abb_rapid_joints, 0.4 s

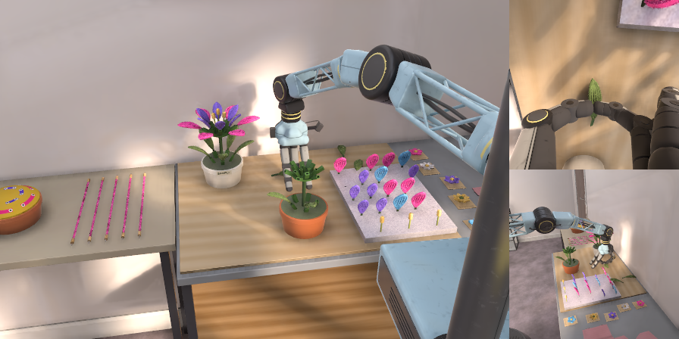R joints -10 83 22 36 -25 64 -160, 952 257 32, 0 0 -100, -100 -6 0, 0, tips 0 -13 157, 30 116 164, 0 7 160, -30 116 164. Torso joints 597. Camera -433 467 864, 86 -6 -51, -9 -100 -3
MoveAbsJ [-9.7,83.0,21.9,36.0,-24.5,63.8,-159.8], vmax, fine, tool0;
g_MoveTo 0.0;
Set_thumb [0.0,-12.7,157.4];
Set_index [30.3,116.5,164.1];
Set_middle [0.0,7.0,160.4];
Set_ring [-30.3,116.4,164.2];
Set_torso [596.9];

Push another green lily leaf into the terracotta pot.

MoveAbsJ [-10.0,84.2,21.9,33.8,-24.5,64.7,-160.4], vmax, fine, tool0;
Set_thumb [0.0,-12.1,157.1];
Set_index [30.3,119.3,161.7];
Set_middle [0.0,4.6,159.5];
Set_ring [-30.3,119.7,161.3];
